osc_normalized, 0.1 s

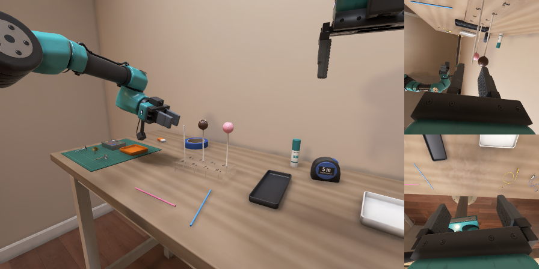R 616 -269 299, 0 0 -100, 0 -100 0, 94. L 790 184 166, 0 -94 -34, 100 -1 0, 30. Camera 250 -199 280, 87 44 -24, 45 -89 -1

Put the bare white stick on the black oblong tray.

[0.000, 0.000, 0.000, 0.000, 0.000, 0.000, -1.00, 0.007, -0.038, -0.048, 0.000, 0.000, 0.000, 0.35]
